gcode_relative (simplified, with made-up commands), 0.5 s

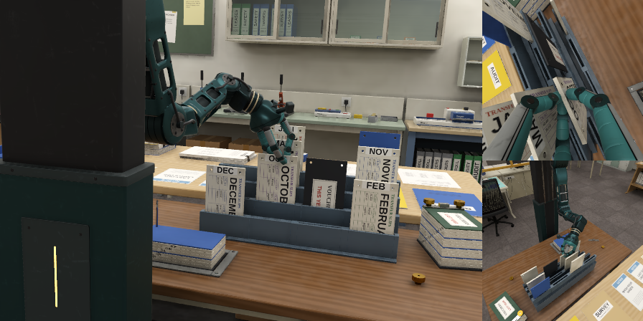R 473 -257 222, 7 -46 -89, -47 77 -43, 2, tips 0 -6 151, 13 7 153, -6 3 150. Base. Camera -815 -430 461, 96 21 -19, 23 -97 4

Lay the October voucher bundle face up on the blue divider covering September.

G91 G1 X0.5 Y0.6 Z32.6 A0.0 B0.0 C0.0 S21.4
M100 (index) -1.1 -0.4 -1.1
M100 (middle) 1.3 -0.5 -0.5
